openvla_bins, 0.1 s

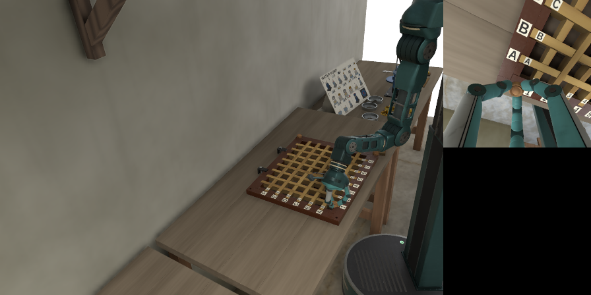R 448 218 1454, 12 84 53, 67 -46 58, 19, tips 0 -19 151, 14 8 152, -16 9 151. Base. Camera 1072, -12 -84 -52

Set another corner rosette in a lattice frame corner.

129 134 124 128 124 126 43 128 128 128 128 128 128 128 128 128 128 128 128
